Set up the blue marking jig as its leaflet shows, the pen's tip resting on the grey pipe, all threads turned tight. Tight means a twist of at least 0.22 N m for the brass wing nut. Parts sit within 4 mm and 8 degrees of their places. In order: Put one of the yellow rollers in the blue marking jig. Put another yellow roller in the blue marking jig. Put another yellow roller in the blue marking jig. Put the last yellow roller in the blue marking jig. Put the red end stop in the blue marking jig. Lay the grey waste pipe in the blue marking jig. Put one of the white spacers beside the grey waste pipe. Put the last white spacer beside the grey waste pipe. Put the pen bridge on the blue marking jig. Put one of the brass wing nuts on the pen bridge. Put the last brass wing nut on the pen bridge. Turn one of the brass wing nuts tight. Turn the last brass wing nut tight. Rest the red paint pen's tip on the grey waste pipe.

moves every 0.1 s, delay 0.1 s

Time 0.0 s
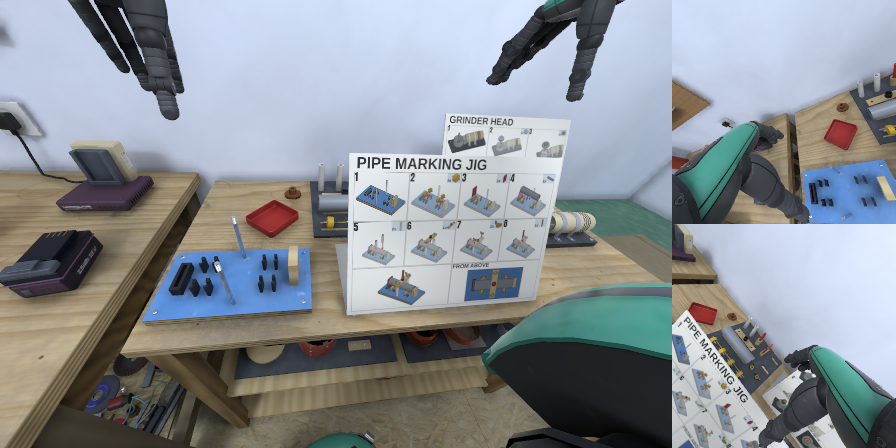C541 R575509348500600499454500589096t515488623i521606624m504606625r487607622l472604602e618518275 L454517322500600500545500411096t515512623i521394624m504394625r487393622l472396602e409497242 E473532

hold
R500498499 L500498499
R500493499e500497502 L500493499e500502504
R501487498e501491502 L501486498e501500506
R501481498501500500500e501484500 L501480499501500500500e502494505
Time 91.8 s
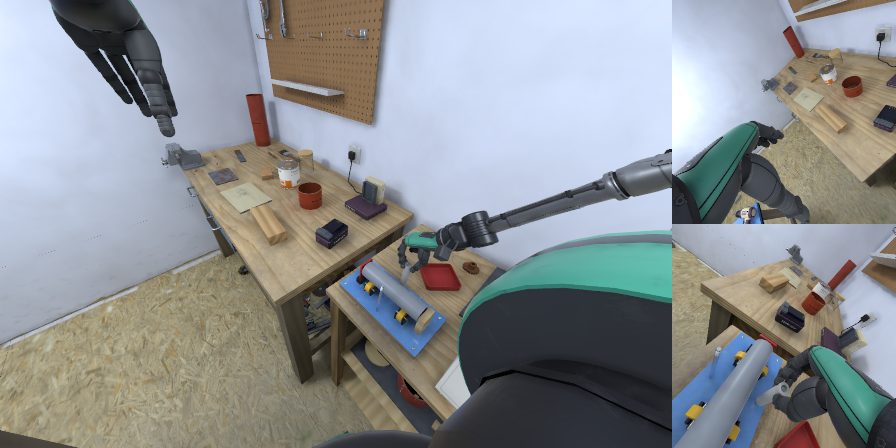C539 R553626355493600497436498577011t515533624i523558626m506560625r490543556l478541551e606515296 L441521335500600499550500413096t515512623i521394624m504394625r487393622l472396602e409520258 E470538

R500510500t502512496i498490496m500496498
R500503500t501504499i499497499m500499499
Rt500499500i500501500m500501500
Rt500499500i500502500m500502500
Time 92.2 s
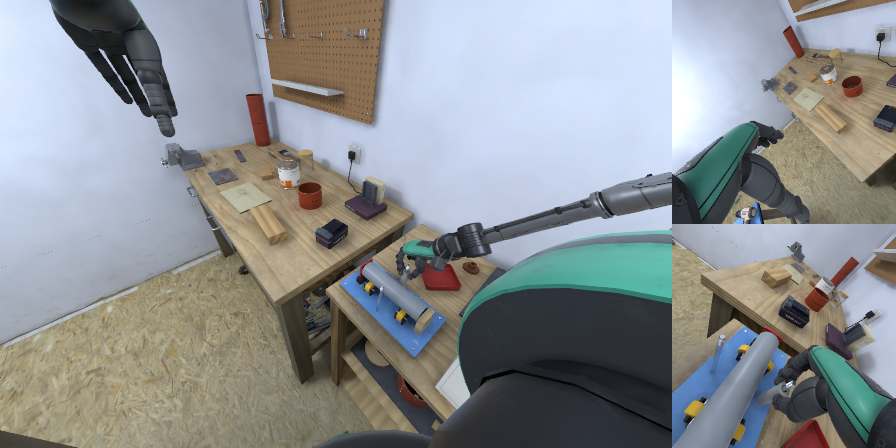C539 R552630355493600498436497577012t515532624i523558626m506560625r490543556l478541551e607518297 L441521335500600499550500413096t515512623i521394624m504394625r487393622l472396602e409520258 E470538

Rt500499500i500502500m500502500
Rt500498500i500502500m500503500
Rt500495500i500507500m500506500r500499501l500499501
Rm500505500r500499502l501498503
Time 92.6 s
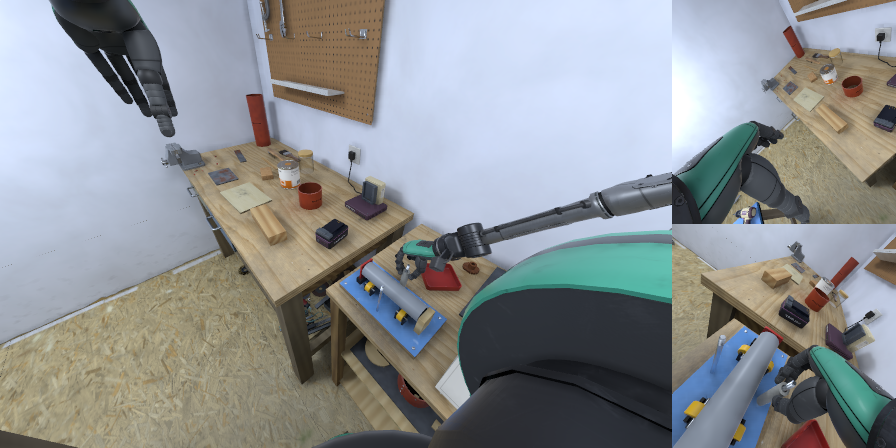C539 R553630355493600498436497577016t514531624i523561626m506563625r490543556l478541551e607518297 L441521335500600499550500413096t515512623i521394624m504394625r487393622l472396602e409520258 E470538

Rt501498500m500502500r500498506l501498505
Rr500499504
Rr500498506
Rr500499505l500500502
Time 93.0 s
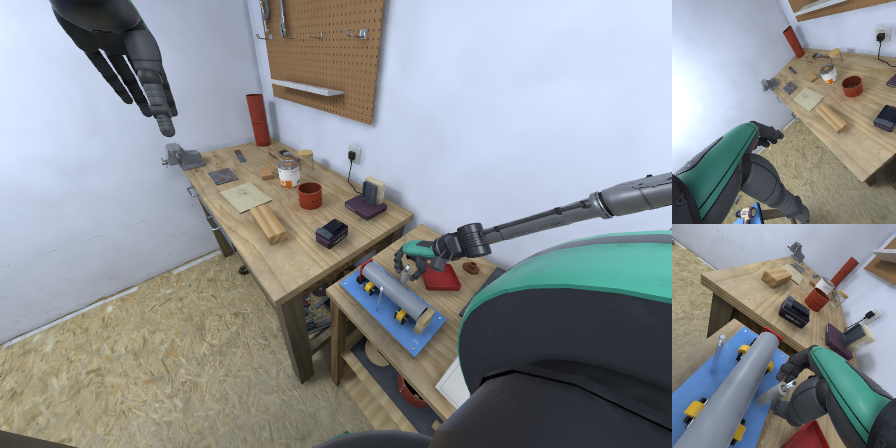C539 R552630355493600498436497577025t515527624i523567626m506567625r490541561l479539556e607518297 L441521335500600499550500413096t515512623i521394624m504394625r487393622l472396602e409520258 E470538

hold
Rl500500502
hold
R500498500r500500501l500500502
R500486500
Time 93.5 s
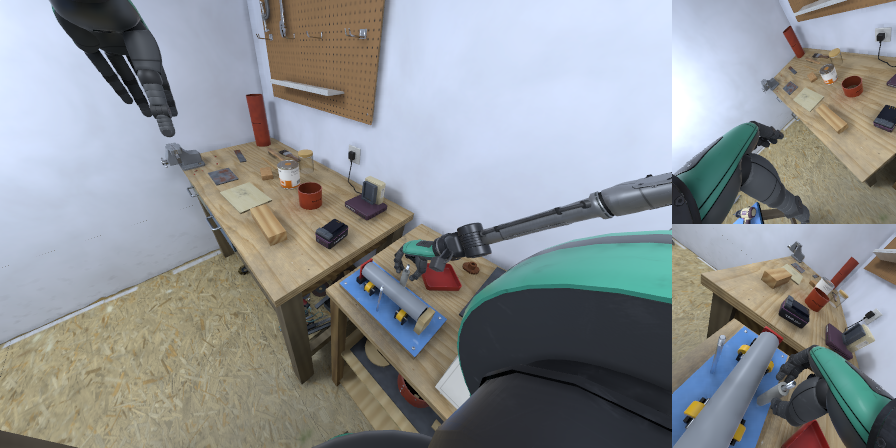C539 R552630355493600498436497577025t515527624i523567626m506567625r490540565l478539558e607518297 L441521335500600499550500413096t515512623i521394624m504394625r487393622l472396602e409520258 E470538

R501473500t500498500i500501499m501502500
R507464500500502500500
R516465499500505500500
R532474499500510499500
